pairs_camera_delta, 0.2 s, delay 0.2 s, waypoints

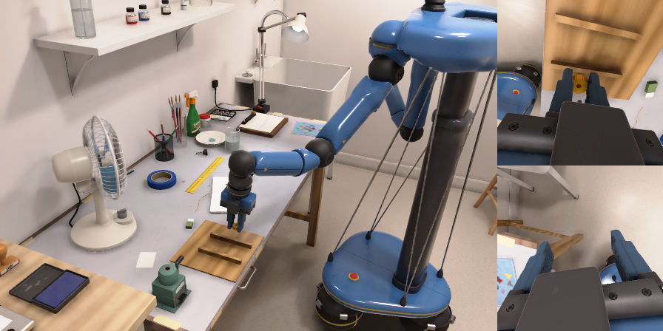R 608 -301 2220, -15 59 80, 98 18 6, 80. L -40 183 1320, -9 85 52, -93 -27 27, 21. Base. Camera 1660, 2 -87 -48

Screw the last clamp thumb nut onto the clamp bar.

R: position x=+0 y=+0 z=+0 rotation rx=+0.0 ry=-0.5 rz=+0.3 grip=+1 | L: position x=+0 y=-35 z=-19 rotation rx=+2.0 ry=-1.0 rz=+1.9 grip=-21 | base forward=+0 left=+0 turn_left=+0.0
